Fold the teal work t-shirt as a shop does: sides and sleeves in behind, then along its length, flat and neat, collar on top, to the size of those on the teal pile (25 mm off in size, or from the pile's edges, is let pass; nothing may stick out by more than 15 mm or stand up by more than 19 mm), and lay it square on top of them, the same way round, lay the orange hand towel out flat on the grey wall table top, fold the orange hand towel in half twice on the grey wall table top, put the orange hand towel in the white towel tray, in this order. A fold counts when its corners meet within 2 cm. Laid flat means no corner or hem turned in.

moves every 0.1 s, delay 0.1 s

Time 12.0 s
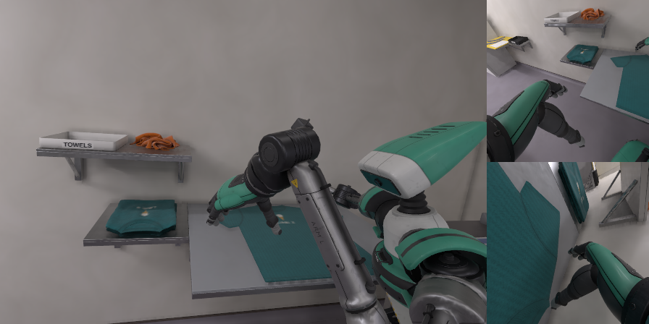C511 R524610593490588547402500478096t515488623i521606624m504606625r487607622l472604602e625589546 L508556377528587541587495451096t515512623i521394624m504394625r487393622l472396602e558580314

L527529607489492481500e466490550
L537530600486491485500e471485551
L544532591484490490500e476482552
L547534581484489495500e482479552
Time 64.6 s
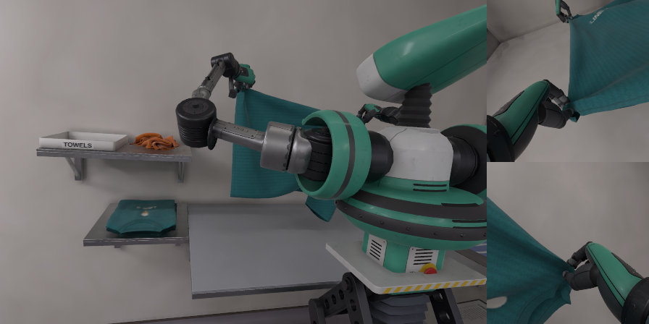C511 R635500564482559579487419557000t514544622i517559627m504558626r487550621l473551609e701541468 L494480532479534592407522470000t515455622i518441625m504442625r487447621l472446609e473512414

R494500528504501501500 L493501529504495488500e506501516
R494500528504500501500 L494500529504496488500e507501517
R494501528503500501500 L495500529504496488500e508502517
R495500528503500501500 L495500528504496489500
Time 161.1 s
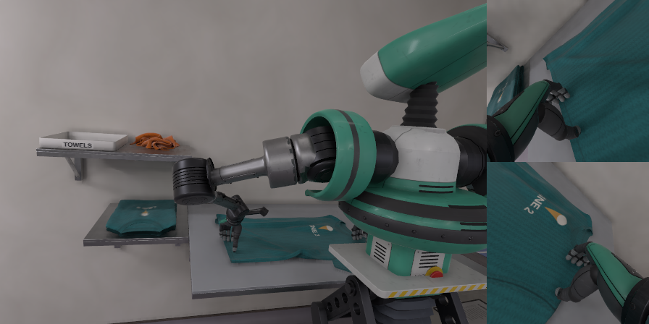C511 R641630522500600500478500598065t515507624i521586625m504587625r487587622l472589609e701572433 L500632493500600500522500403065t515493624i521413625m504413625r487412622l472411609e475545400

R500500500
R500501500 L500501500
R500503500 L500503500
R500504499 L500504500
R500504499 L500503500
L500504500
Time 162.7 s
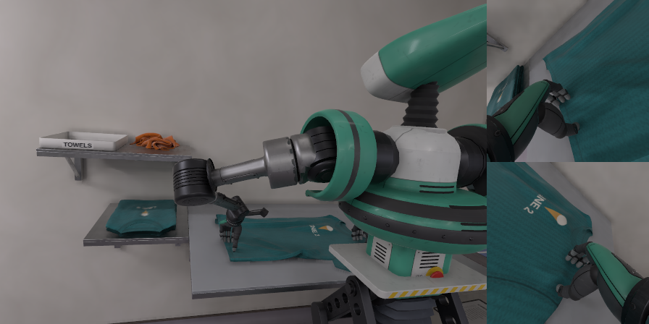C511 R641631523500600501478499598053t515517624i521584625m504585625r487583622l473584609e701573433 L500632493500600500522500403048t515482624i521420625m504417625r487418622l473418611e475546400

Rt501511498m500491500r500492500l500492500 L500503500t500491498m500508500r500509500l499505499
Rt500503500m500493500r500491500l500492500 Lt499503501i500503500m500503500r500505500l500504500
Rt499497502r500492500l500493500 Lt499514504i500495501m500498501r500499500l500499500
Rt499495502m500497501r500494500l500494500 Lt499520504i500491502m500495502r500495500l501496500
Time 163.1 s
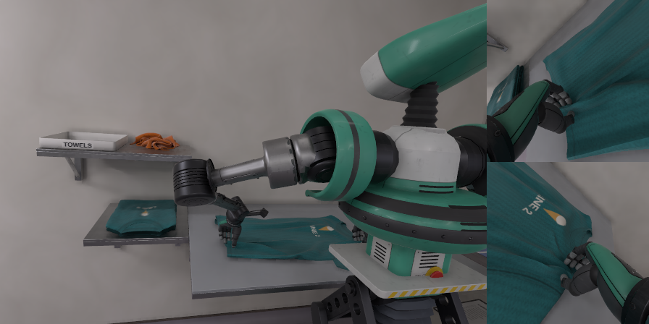C511 R641631523500600501478499598024t516534621i521572624m504574624r487575622l473576609e701573433 L500633493500600500522500403018t516463620i521433624m504428624r487427622l472424609e475546400

Rt499495502i500499501r500496500 Lt499518503i500490502m500495502
R501504499t500496501m500498501r500497500l500497500 Lt499515501i500491501m500495501
Rt500497501r500497500l500497500 L499504499t499511500i500493500m500496500
Rm500498500 Lt500508500
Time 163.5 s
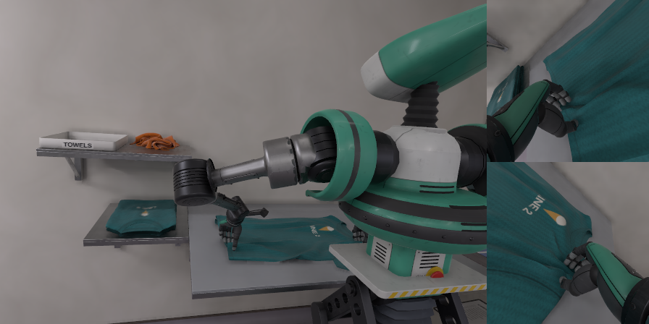C511 R641631523500600501478499598027t515529623i521571625m504571625r487568622l472571609e701573433 L500632493500600500522500403043t515482624i521424626m504424625r487422622l473420609e475546400

Rt500498500l500498500 Lt500499500i500502500m500502500r500503500l500502500
Rt500497500i500501500m500500501r500501500l500501500 Lt501490500i500505500m500502500r500505500l500505500
R501504498t500494500i500502500m500502500r500505500l500505500 Lt502477497i500511499m500505500
Rt499492501i500503500m500504500r500508500l500508500 L500503499t503467492i500516497m500507498
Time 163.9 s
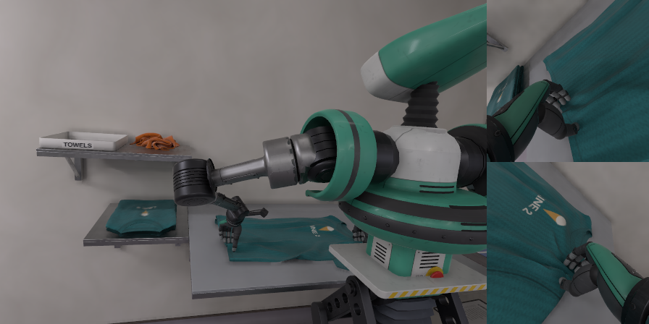C511 R641631523500600501478499598028t516528624i521571625m504570625r487567622l472568609e701573433 L500632493500600500522500402048t515486624i521422625m504424625r487424622l473422609e475546400

Rt499493500 Lt502473492i500515497m500508498r500504500l500504500
Rt500494501i500503501m500503501 L500503500t501489497i500509498m500507499r500506500l500506500
Rt500495501m500503501 Lt499504503i500502501m500504501r500507500l500507500
Rt500496501i500503501 L500502500t499509504i500499501r500506500l500506500
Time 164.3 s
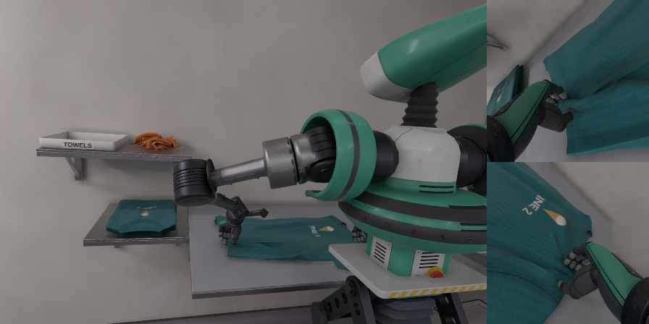C511 R641631522500600501478499598037t515521624i521572625m504573624r487574622l472576609e701573433 L500633493500600500522500403006t517455617i521437623m504432623r487430622l473428609e475546400

Ri500503500m500503501 Lt499509504r500505500l500505500
Ri500503500 L500504500t499507503i500498501r500504500l500504500
Rt500503500i500499500m500499501r500497500l500498500 Lt499505502i500498501m500500501
R500503500t500506499i500498500r500494500l500495500 Lt499506501i500496501m500499501r500499500l500499500
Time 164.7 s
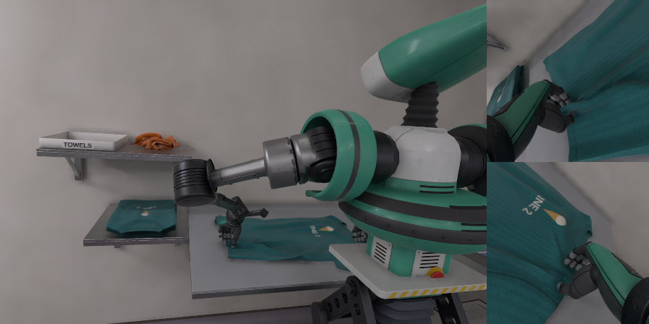C511 R641631522500600501478499598041t515518625i521574625m504574625r487574622l472576609e701573433 L500633493500600500522500403013t516464622i521438624m504434624r487437622l473435609e475546400

Rt501515497i500493499m500497499 L500503499t499510502i500494502m500496502r500494500l500494500
R500504500t502522495i500489498m500495499l500496500 Lt499511502i500492501m500495501r500492500l500492500
Ri500490498m500495499r500498500l500497500 Lt500510502i500493501m500494501r500493500l500493500
Rt501508498r500497500l500497500 Lt500509501i500493501
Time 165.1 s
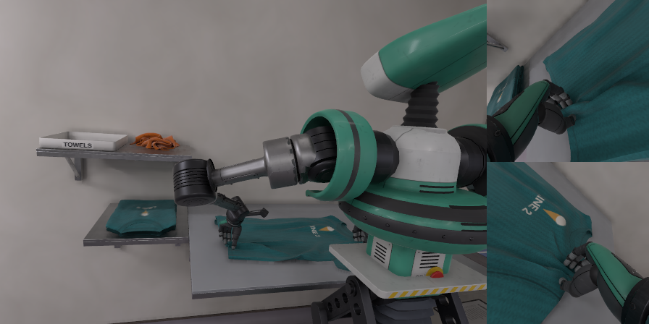C511 R641631523500600501478500598024t516531622i521568624m504571624r487569622l472571609e701573433 L500633493500600500522500403022t515471623i521434625m504433625r487433622l473431609e475546400

R501503499t499499501i500498500m500498500r500496500l500496500 Lt500509501i500495501m499496501
Rt499494502i500500501m500499501r500496500l500496500 L499504499i501496501
R500504499t499493502i500501501r500496500l500496500 L499503499t501507501
R500504499t499494502
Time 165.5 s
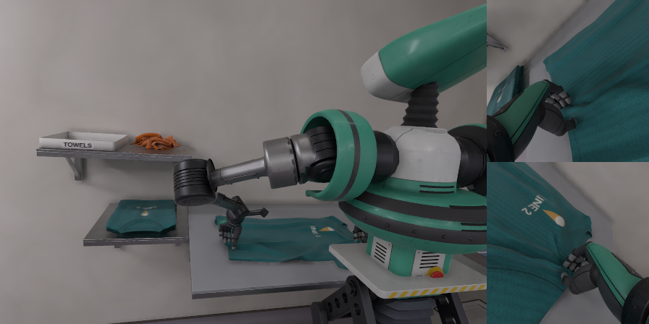C511 R641631523500600501478499598013t516537621i521563624m504567624r487565622l472567610e701573433 L500632493500600500522500402033t514477624i521429625m504429625r487429622l473427609e475546400

Lt501499500i500502500m500502500r500503500l500502500
Rt500496501i500502501r500501500l500501500 Lt500494499m500501499r500505500l500505500
Rt500495501i500503501m500501501r500504500l500504500 Lt501483496i499508498m501504499
Rt500494501i500504501r500505500l500505500 Lt502474493i499513497m501506499r500503500
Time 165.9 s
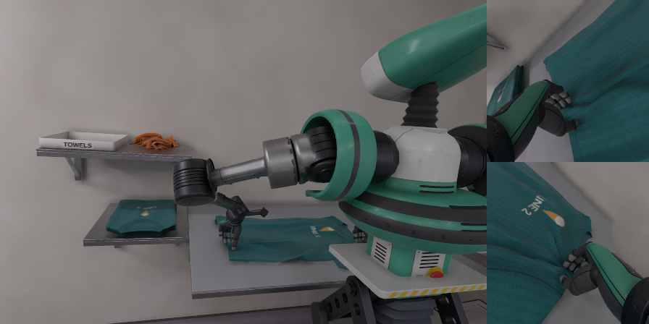C511 R641631523500600501478499598018t515532623i521563624m504566624r487562622l472565610e701573433 L500632493500600500522500402034t515479624i521429626m504429625r487431622l473429609e475546400

Rt500498501i500501501m500499501r500501500l501501500 Lt503472490i499515495m500508498r500502500l500502500
R501504499t500502500m500501500r500496500l500496500 Lt502478491i500513496m500508498r500503500l500503500
Rt501510498i500497500m500499500 L500503500t501488496i500509498m500506499r500504500l500505500
R501504499t501517495i500493498m500497499 Lt501491497i500508498r500504500
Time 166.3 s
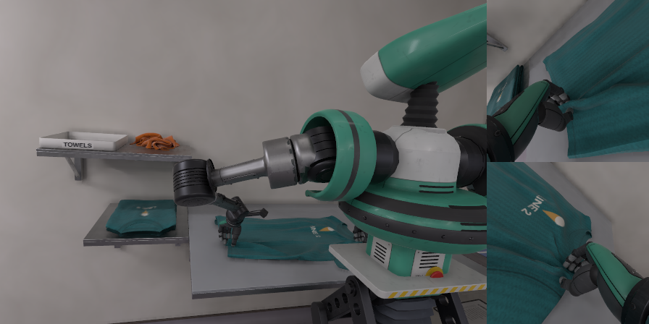C511 R641631523500600501478499598020t515530624i521563625m504566625r487565622l472567610e701573433 L500633493500600500522500403002t517456618i520440623m504436623r487435622l472433609e475546400

Rl500498500 Lt500494498i500507499r500504500l500504500
R500503499t500507498r500498500 Lt500497500i500506499m500503500r500504500l500503500
R500503499t500505499m500498500l501498500 L500504500l500503500
Rt501513495i499491497m500496499 Lt500495499i500507499m500503500
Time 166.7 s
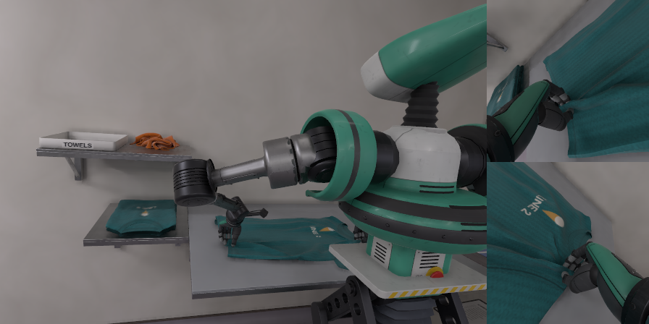C511 R641631523500600501478500598006t516541621i521560624m504563624r487561622l472563610e701573433 L499633493500600500522500403002t517457620i521441624m504438624r487440622l472438609e475546400

R500504499m500496499r500498499 L500503499r500502499l500502500
Rl500499500 Lt500495499i500505499m500503500
Rt501510496i500492498m500497500l500499500 Lt499497500r500502500l500502500
R501504499t501509497r500499500l500498500 Lt499499500i500504499r500502500
Rt501512495i500491497 Lt499497499i500505499r500502500l500502500
Rt502520490i500486495m500494498r500498500 Lt500490496i499508498m500505499
Rt503522490i500485495l500499500 Lt501485493i499511496m500506498
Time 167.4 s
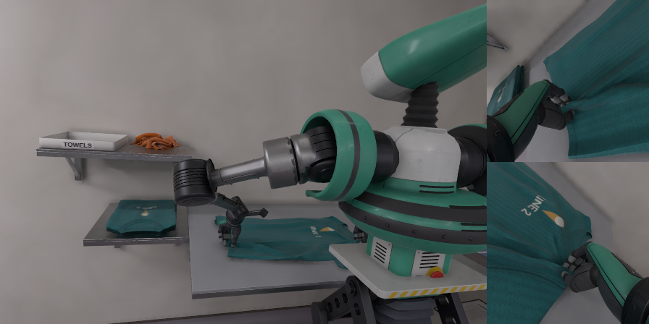C511 R641631523500600501478499598004t516542621i521559624m504561624r487559621l473560610e701573433 L499633493500600500522501403002t517458622i521442625m504440625r487444622l472443609e475546400

Rt503522489m501494498 Lt502477489i499515494m500508497r500501500l500501500
Rt503523489m501494498 Lt502476488i499516493r500502500
R500504499t502524488i498484494m501493498r500498500l500498500 L500503499m501508497
Lt502476488l500501500
Ri499483494 Li500517493
Rt503524488m500493498 Lm500508497r500501500l500501500
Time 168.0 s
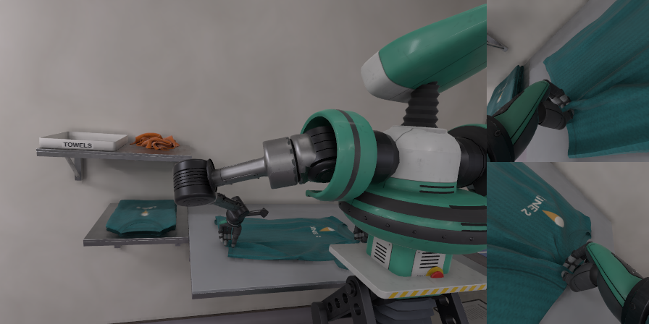C511 R641631523500600501478499598003t516542622i520560625m505559624r487556622l473558610e701573433 L500633493500600500522500402000t516457622i520442625m504442625r487446622l472444609e475546400

Ri500482493m500493497r500499500
Rt502525487m500492497r500498500l500499500 Lt502475487i499518493l500501500
Rt502526487 Lr500501500
hold
R501504499 L499503500m501509496
R501502500i498482493m500492497l500499500 L499501501r501501500l500501500
R503499502 L498498502
R504495505500500500500 L498494504500500500500
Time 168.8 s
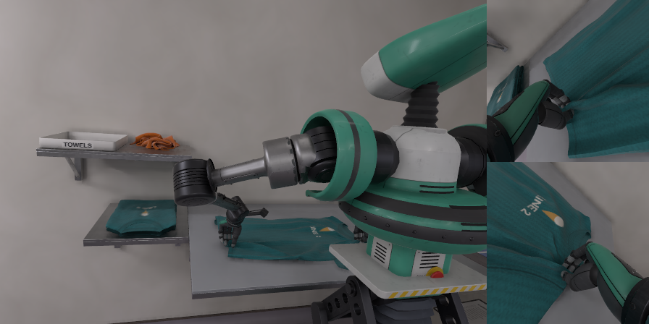C511 R641631523500600501478500598002t517542622i523559625m504559625r487555622l472556610e701573433 L500632493500600500522500402000t516457622i519442625m504443625r487447622l472445609e475546400

R506489508t502526487i497481493r500498500 L497488507
R507483511501500500500m501492496 L497483509501500500500i501519492
R507481514501500500500t502527486m501491496l500499500 L496480511502500500500
R507481516502500500500i499480492 L496480513
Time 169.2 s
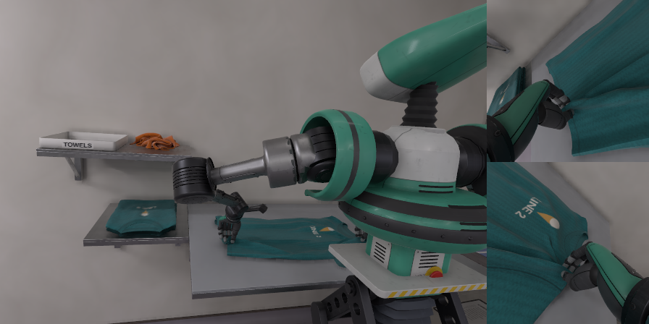C511 R643627525500600501478499598002t516542622i521559626m504558625r487554622l472556609e702571435 L499629495500600500522500402000t516457622i519442625m505443625r488447622l472446609e475545400

R506481517 L496481514502500500500
R505480518502500501500 L496481516502500500500r500501500
R504480520502500501500 L495480517502500501500
R504481521502500500500 L495480518502500501500t502474487
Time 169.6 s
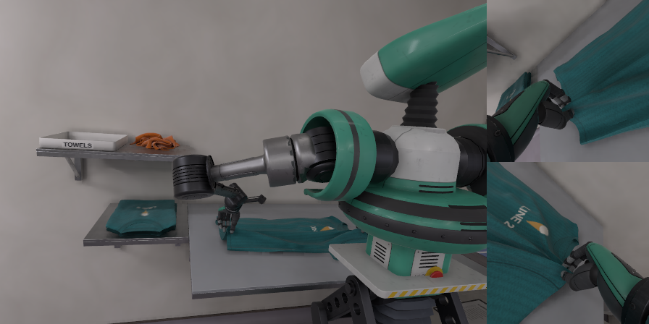C511 R645619532500600503478497597002t517542623i523559626m505558625r487553622l472555609e702569438 L497621501500600503522503403000t517457622i521442625m505443625r488447622l472446609e474543401

R503481522503500500500 L495481519503500501500
R502482522503500501500 L495482520
R502483521 L495483519502500500500
R501486518502500500500 L496486517502500500500
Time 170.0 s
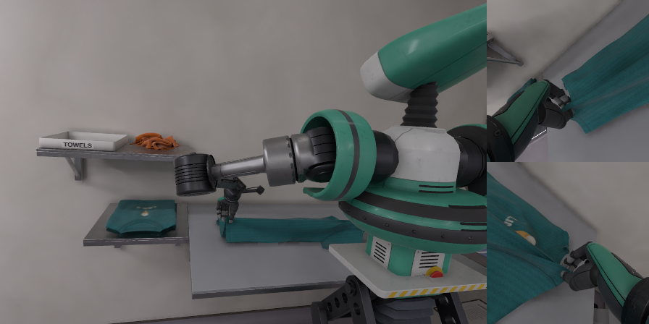C511 R646611541499600506478493597002t517542623i523559626m505558625r487553622l472555609e701568443 L495613509499600506522506403000t517457622i521442625m505443625r488448622l472446609e475543405

R501490514502500500500 L496490513
R501493509 L498493508501500501500
R501496505501500500500 L498495504
R500498502
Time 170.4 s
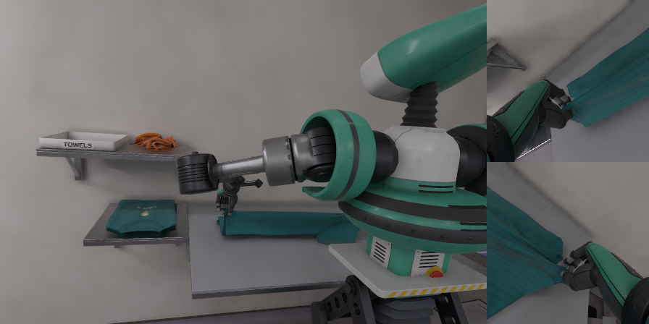C511 R647607547498600508478491597002t517542623i523559626m505558625r487553622l472555609e698568447 L493609515498600508522508403000t517457622i521442625m505443625r488448622l472446609e476543408

hold
Rr500499500 L500500500
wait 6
R500498502 L499498501501500500500
R500496504501500500500 L499496504
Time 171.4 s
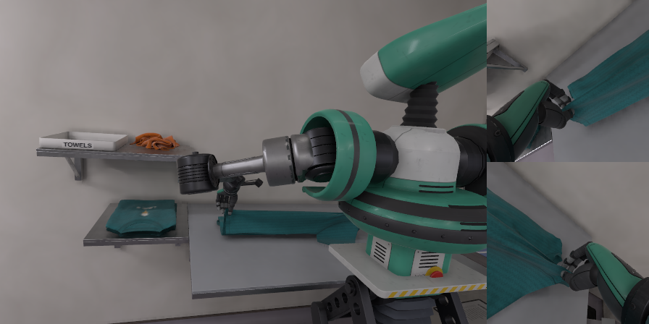C511 R646607548498600509478491597002t517542623i523559626m505558625r487553622l472555609e698568448 L493608515498600508522509403000t517457622i521442625m505443625r488448622l472446609e476543408

R498492508 L498492507501500500500
R497488511502500500500 L498488511502500500500
R496483516502500501500 L497483515
R496481518503500501500 L496480519503500501500
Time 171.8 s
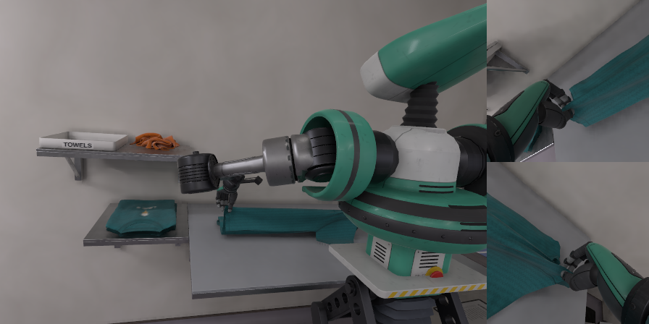C511 R646604551498599510478489597002t517542622i523559626m505558625r487553622l472555609e697568450 L493605518498599510522510403000t517457622i521442625m505443625r488448622l472446609e476543409

R495479521503499500500 L496478520503500501500
R494479521503499500500 L496479520503500501500
R494477521503500501500 L496477521503499501500
R494477521503500501500 L495478521503499501500e504494514
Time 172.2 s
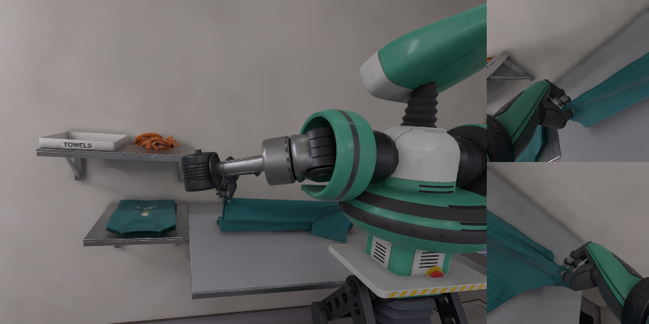C511 R644596559497599514477486596002t518542622i523559626m505559625r487553622l472555609e692567456 L491597526497599514521514403000t517457622i521442625m505443625r488448622l472446609e477542414

R495477521503500500500 L496478521503500501500
R494478521504500500500 L496478521504500501500
R494478521504500501500 L496478521504500500500
R494478521503500501500 L496477520503500500500
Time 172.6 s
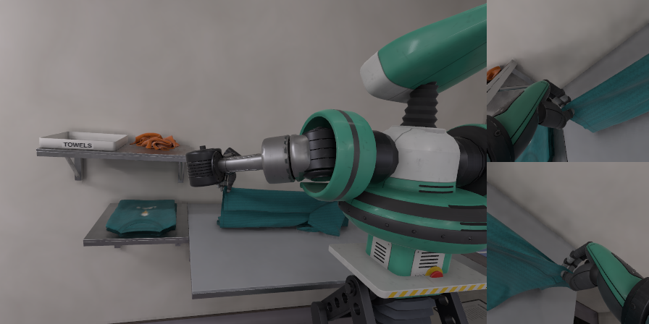C511 R641587567496598518478482596002t518542622i523559626m505559625r487553622l472555609e687564463 L489589535496598518522518404000t517457622i521442625m505443625r488448622l472446609e479540420

R495478521503500501500 L496477520503500501500
R495479520503500500500 L497479519503500501500
R496482517503500500500 L497482517503500501500
R496485514503500500500 L497485513
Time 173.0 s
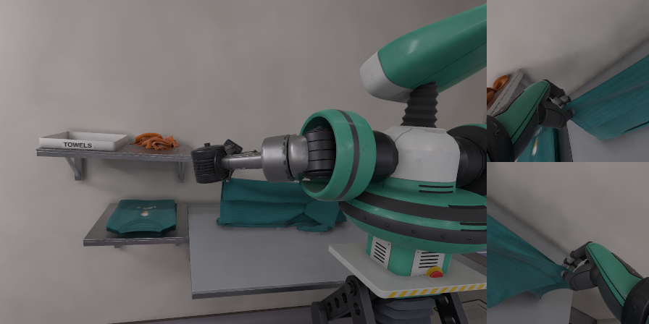C511 R638578576495598521478478595002t518542622i523559626m505559625r487553622l472555609e682561469 L487580543495597522522522405000t517457622i521442625m505443625r488448622l472446609e482539425

R498490509 L498490509502500500500
R499493505 L498494505
R499496502t502527486 L500496503
hold
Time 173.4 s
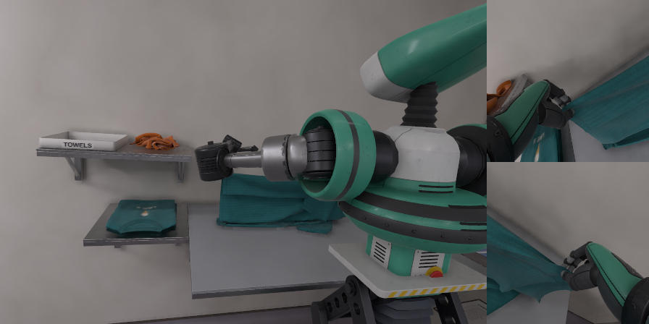C511 R637574580495597524478476594002t518542622i523559626m505559625r487553622l472555609e679559472 L486576547495597524521525405000t517457622i521442625m505443625r488448622l472446609e483538428

hold
L500500499
hold
hold
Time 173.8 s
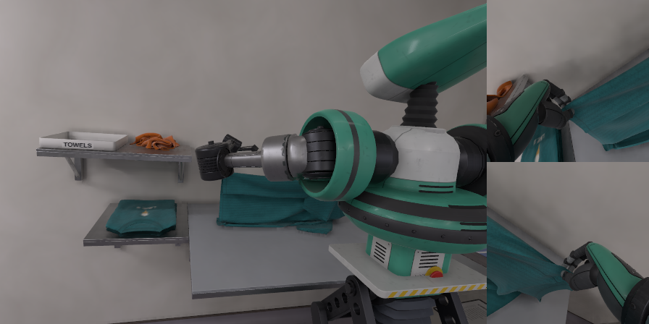C511 R637573580495597524478476594002t518542622i523559626m505559625r487553622l472555609e678558472 L486575548495597524521525406000t517457622i521442625m505443625r488448622l472446609e483538429

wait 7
R501497499 L500496498
R501493497 L500493497
R502486494501500501500 L501486494
R502481491 L502481490501500501500
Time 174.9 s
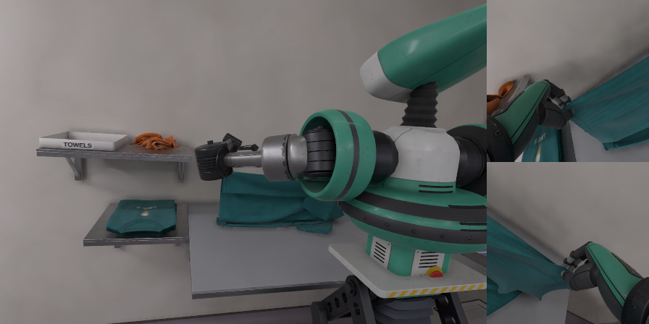C511 R637572580495597524478475594002t518542622i523559626m505559625r487553622l472555609e679558472 L486574547495597524521525406000t517457622i521442625m505443625r488448622l472446609e483537428

R503474487 L502474486
R503469484501500500500 L503470484
R504466482 L503467482501500500500
R504468481 L504466481e490486486
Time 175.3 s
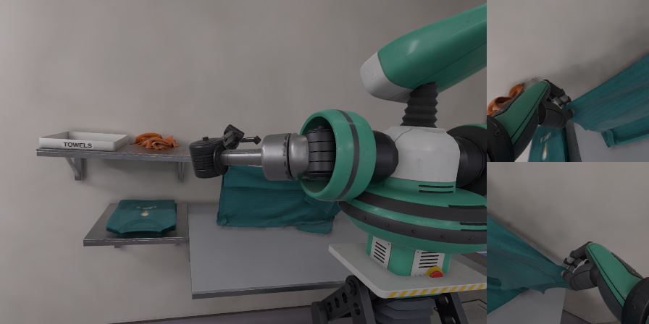C511 R638561574494596526478473594002t518543622i523559626m505559625r487553622l472555609e682557471 L488563542494596526521526406000t517457622i521442625m505443625r488448622l472446609e480535424

R505467481501500500500 L504467480
R505467481e513491497 L504467479500500500500
R505467480 L504468478
R505468479500500501500 L504468478
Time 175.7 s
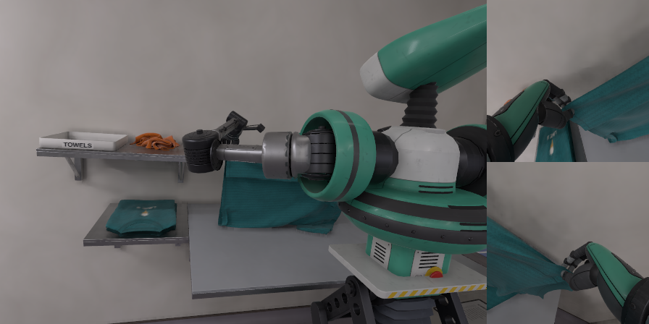C511 R640548567494596527478472594002t518543622i523559626m505559625r487553622l472555609e687554470 L489550534494596527521528406000t517457622i521442625m505443625r488448622l472446609e476530418

R504469478 L504469477500500500500
R505470477 L504470477
R505471477500500500500 L504471476501500501500
R506471476 L505471475
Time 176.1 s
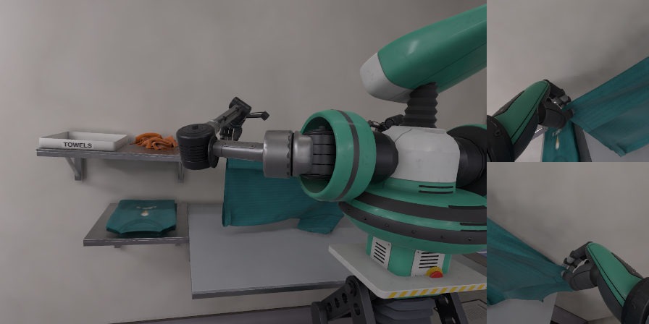C511 R642536558493596528479472594002t518543622i523559626m505559625r487553622l472555609e691551469 L492538524494596527521528406000t517457622i521442625m505443625r488448622l472446609e474526413

R506471475500500500500 L505471474
R506471475 L505472474
R506472474500500500500 L505472474
R506472473 L506473473
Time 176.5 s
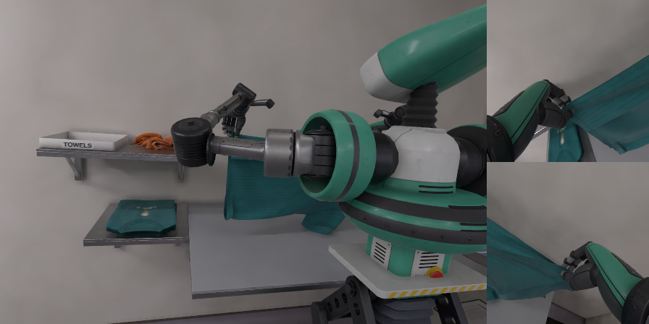C511 R645525548493596528479471593002t518543622i523559626m505559625r487553622l472555609e694547469 L494527514493596528521529407000t517457622i521442625m505443625r488448622l472446609e472523407

R506473472500500500500 L505473472
R506474472 L506474471500500500500
R507473471 L506474470
R507474470500500500500e512483495 L506474469
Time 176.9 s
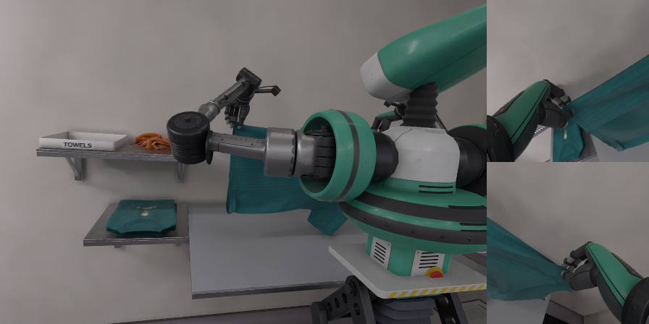C511 R647515536493596529479470593002t518543622i523559626m505559625r487553622l472555609e697543468 L497516503493596529521530407000t517457622i521442625m505443625r488448622l472446609e471520402

R507475470e520477489 L505475469500500500500
R507477471500500500500e523474485 L505477470e498492486
R506480474e520477485 L505481474
R505484479l500499500e516481486 L504484479
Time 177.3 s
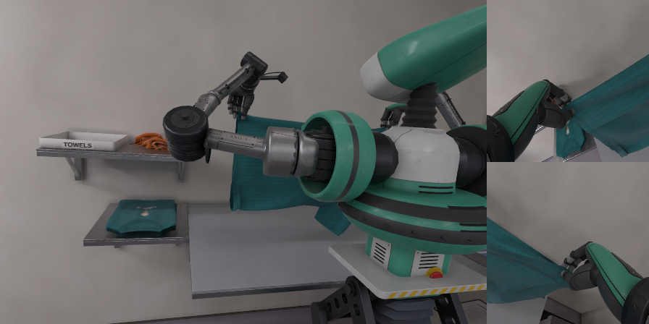C511 R650505524493595529479470593002t518543622i523559626m505559625r487553622l472555609e704535465 L499507491493595529521530407000t517457622i521442625m505443625r488448622l472446609e471517396

R503489486m500490496e510489491 L503489486
R502493492 L502493491
hold
R500499499t502527486r500499499 L500499499
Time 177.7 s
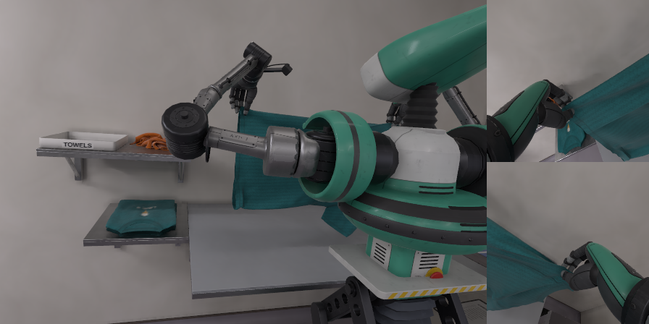C511 R651501519493595529479470593002t518543622i523559626m504559625r487553622l472554609e708530461 L501503485493595529521530407000t517457622i521442625m505443625r488448622l472446609e471516394

hold
hold
hold
hold
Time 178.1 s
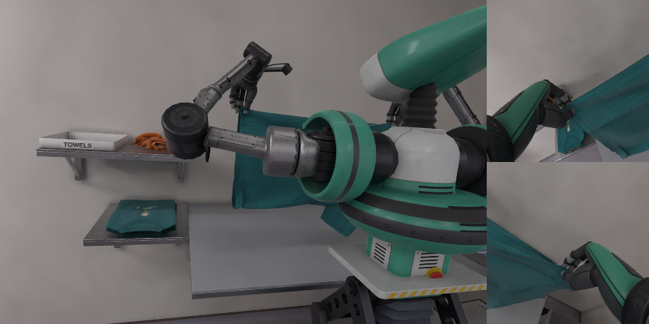C511 R651501519493595529479470593002t518543622i523559626m504559625r487553621l472554609e708530461 L501503485493596529521530407000t517457622i521442625m505443625r488448622l472446609e471516394

hold
hold
hold
hold
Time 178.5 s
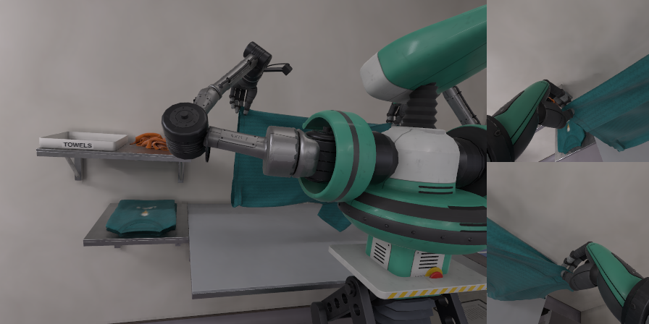C511 R651501519493595529479470593002t518543622i523559626m504559625r487553621l472554609e708530461 L501503485493596529521530407000t517457622i521442625m505443625r488448622l472446609e471516394

hold
hold
hold
hold
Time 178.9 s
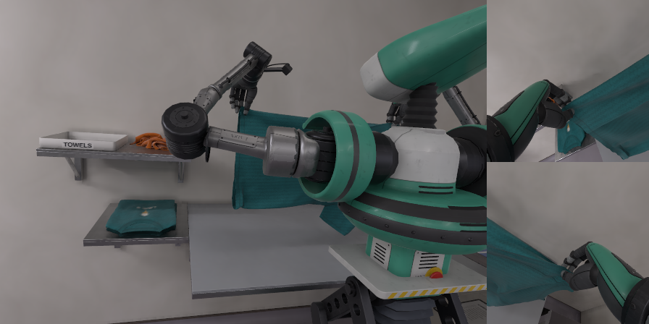C511 R651501519493595529479470593002t518543622i523559626m504559625r487553621l472554609e708530461 L501503485493596529521530407000t517457622i521442625m505443625r488448622l472446609e471516394

hold
hold
hold
hold
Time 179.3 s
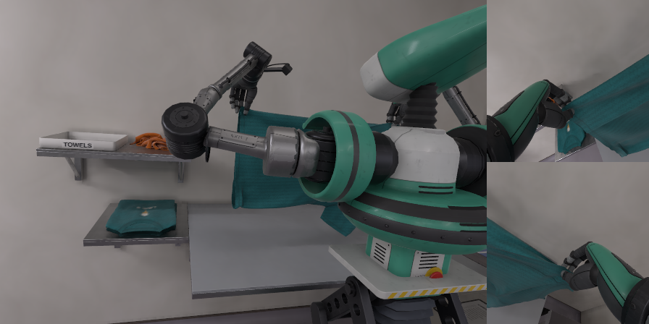C511 R651501519493595529479470593002t518543622i523559626m504559625r487553621l472554609e708530461 L501503485493596529521530407000t517457622i521442625m505443625r488448622l472446609e471516394

hold
hold
hold
hold
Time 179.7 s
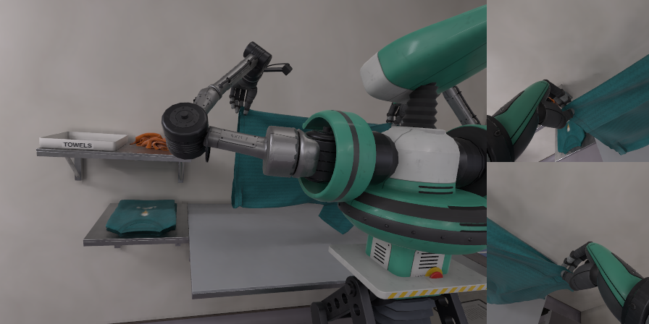C511 R651501519493595529479470593002t518543622i523559626m504559625r487553621l472554609e708530461 L501503485493596529521530407000t517457622i521442625m505443625r488448622l472446609e471516394

hold
hold
hold
hold
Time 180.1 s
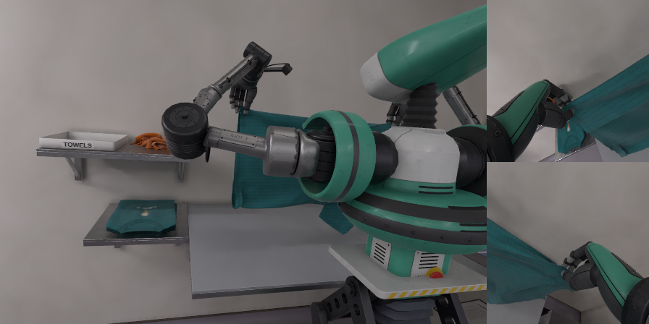C511 R651501519493595529479470593002t518543622i523559626m504559625r487553621l472554609e708530461 L501503485493596529521530407000t517457622i521442625m505443625r488448622l472446609e471516394

hold
hold
hold
hold
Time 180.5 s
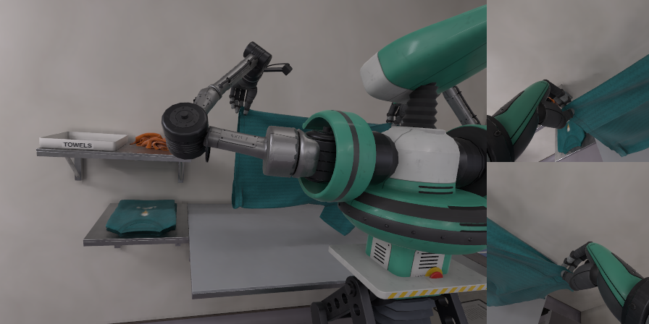C511 R651501519493595529479470593002t518543622i523559626m504559625r487553621l472554609e708530461 L501503485493596529521530407000t517457622i521442625m505443625r488448622l472446609e471516394

hold
hold
hold
hold
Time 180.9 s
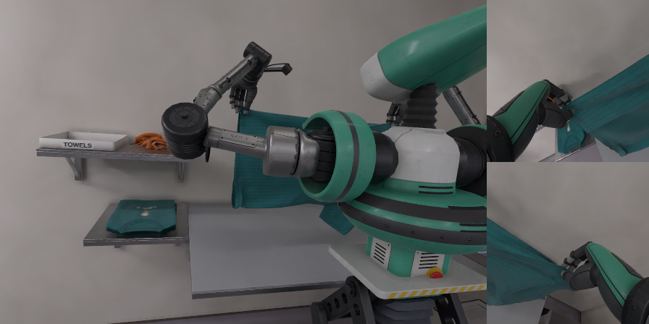C511 R651501519493595529479470593002t518543622i523559626m504559625r487553621l472554609e708530461 L501503485493596529521530407000t517457622i521442625m505443625r488448622l472446609e471516394

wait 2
R500501500 L499501500
R500504501 L499504500
R500509501 L499509501
R500514501 L499514502
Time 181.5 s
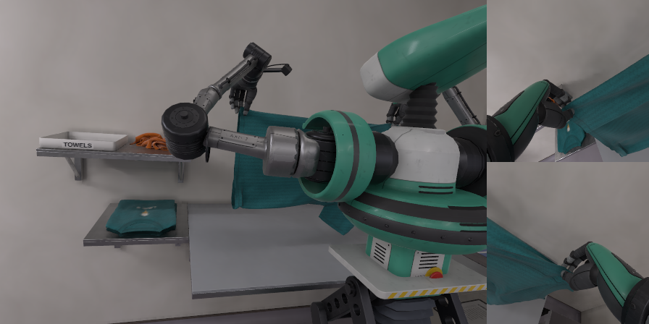C511 R651502519493595529479470593002t518543622i523559626m504559625r487553621l472554609e708530461 L501504485493596529521530407000t517457622i521442625m505443625r488448622l472446609e471516393

R500518503 L499519503
R499522505 L498522504501500499500
R499524506 L498524505
R499524507 L498524507
